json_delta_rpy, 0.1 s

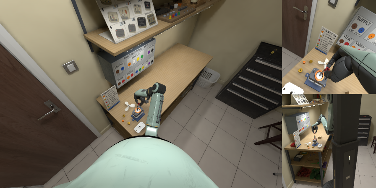R 585 64 215, -14 10 -99, 61 79 -1, 3, tips 20 42 148, 22 73 150, 8 54 76, -14 51 68. Base. Head 5 52. Camera 105 7 956, 61 5 -79, 9 -100 0

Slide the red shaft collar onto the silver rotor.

{"arm": {"position": {"x": 0.1, "y": 1.6, "z": -7.3}, "grip": 0.00}}
